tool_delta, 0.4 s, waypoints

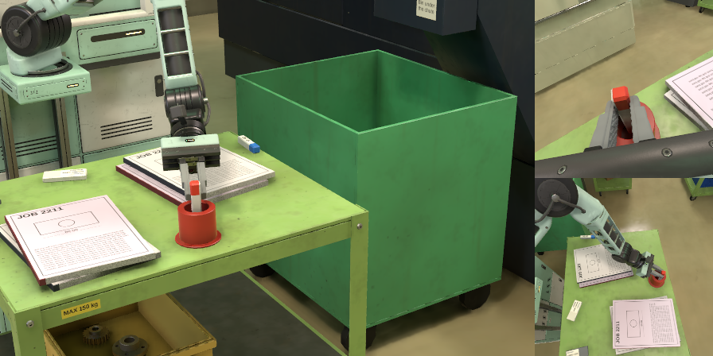R -150 667 1533, 13 50 -86, -99 0 -15, 17. Camera 1645, -1 39 92, 100 2 0

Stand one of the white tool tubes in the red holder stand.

R496500502500500500483
